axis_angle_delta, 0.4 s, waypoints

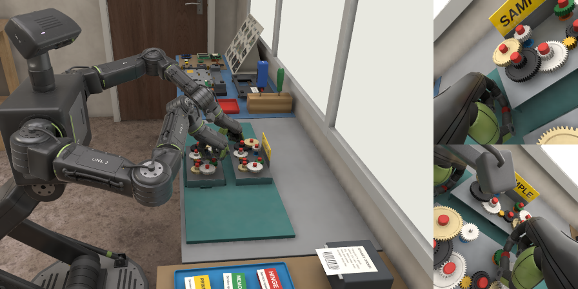R 511 -41 62, -1 0 -100, 100 0 -1, 2, tips 18 34 106, 19 57 108, 6 45 63, -10 43 56, -22 42 51. L 591 131 9, 0 0 -100, -100 0 0, 2, tips 18 -34 106, 19 -57 108, 6 -44 63, -10 -41 57, -22 -41 51. Base. Camera 401 -1081 715, 10 87 -49, 99 -10 2

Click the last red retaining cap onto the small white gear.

right position: 0.0 0.0 -0.4; gripper: 0.0; thumb: 0.1 0.8 -0.4; index: 0.1 -0.8 -0.4; middle: 0.0 0.0 0.0; ring: 0.0 -0.1 0.0; little: 0.0 0.0 0.0
left position: 0.0 0.0 0.0; gripper: 0.0; thumb: 0.0 -0.6 -0.3; index: 0.1 0.6 -0.3; middle: 0.0 -0.1 -0.1; ring: 0.0 0.0 0.0; little: 0.0 0.0 0.0
base: 0.0 0.0 0.0
